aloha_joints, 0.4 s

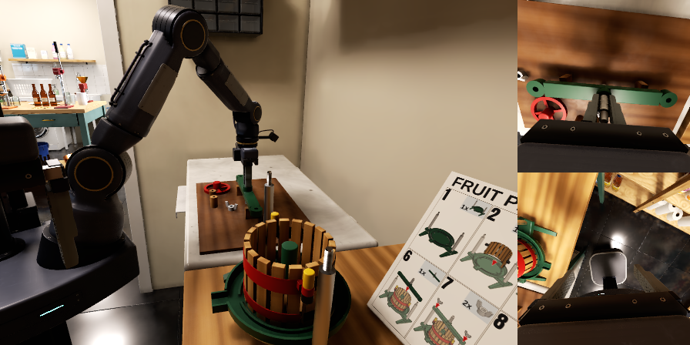R joints -35 35 5 74 -18 85 44, 445 26 279, 0 0 -100, 0 -100 0, 110. L joints 63 15 -38 97 16 51 -44, 35 624 93, 0 0 -100, 88 -47 0, 18. Torso joints 532. Base. Camera 731 68 436, -71 62 -33, 65 76 1
[1.102, 0.266, -0.658, 1.698, 0.274, 0.896, -0.769, 0.16, -0.613, 0.616, 0.095, 1.284, -0.322, 1.482, 0.764, 1.00, 0.532, 0.000, 0.000, 0.000]

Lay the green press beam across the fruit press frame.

[1.063, 0.196, -0.677, 1.674, 0.208, 0.973, -0.716, 0.01, -0.612, 0.614, 0.095, 1.287, -0.321, 1.480, 0.763, 1.00, 0.533, 0.000, 0.000, 0.000]
